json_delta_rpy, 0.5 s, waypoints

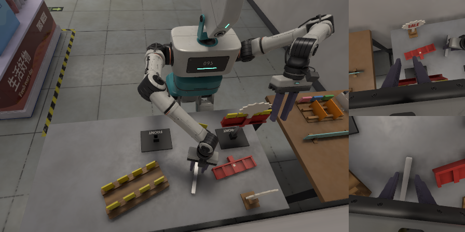R 560 -91 801, 9 -3 -100, 32 95 0, 46. L 489 199 1117, 42 0 -91, 0 -100 0, 35. Base. Camera 807 -293 1676, -54 13 -83, 14 99 6

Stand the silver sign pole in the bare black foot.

{"right": {"position": {"x": 1.9, "y": -2.7, "z": -24.0}, "rotation": {"roll": 0.0, "pitch": 0.1, "yaw": 0.0}}, "left": {"position": {"x": 0.0, "y": -0.1, "z": 0.0}}, "base": {"forward": 0.0, "left": -0.1, "turn_left": 0.0}}
